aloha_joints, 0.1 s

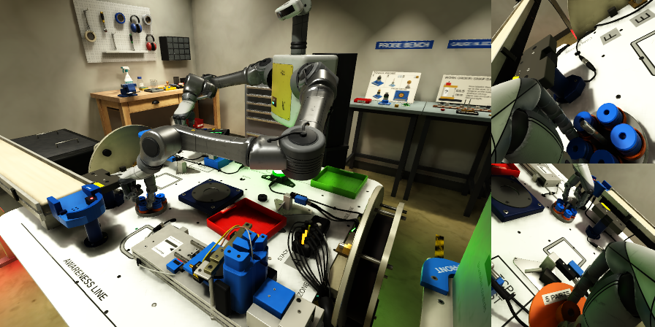R joints 60 54 -63 134 55 -64 40, 530 -51 118, 0 0 -100, 59 80 0, 12, tips 15 31 134, 17 70 135, 7 48 68, -11 47 60. L joints 40 62 -40 100 69 -57 3, 690 341 39, 0 1 -100, -82 57 0, 13, tips 15 -30 134, 16 -69 135, 7 -49 67, -12 -47 60. Torso joints 711. Base. Camera 563 1048 450, -24 -88 -40, -97 26 0
[0.695, 1.076, -0.691, 1.738, 1.212, -0.990, 0.060, 0.12, 0.015, -0.030, 0.134, 0.016, -0.069, 0.135, 0.007, -0.049, 0.067, -0.012, -0.047, 0.060, 1.054, 0.938, -1.104, 2.332, 0.954, -1.125, 0.697, 0.11, 0.015, 0.031, 0.134, 0.017, 0.070, 0.135, 0.007, 0.048, 0.068, -0.011, 0.047, 0.060, 0.711, 0.000, 0.000, 0.000]

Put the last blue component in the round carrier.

[0.695, 1.076, -0.692, 1.738, 1.211, -0.990, 0.059, 0.00, 0.015, -0.039, 0.132, 0.017, -0.062, 0.134, 0.006, -0.049, 0.068, -0.012, -0.047, 0.060, 1.054, 0.938, -1.103, 2.332, 0.954, -1.126, 0.697, 0.00, 0.017, 0.043, 0.131, 0.018, 0.057, 0.131, 0.007, 0.048, 0.068, -0.011, 0.047, 0.060, 0.711, 0.000, 0.000, 0.000]
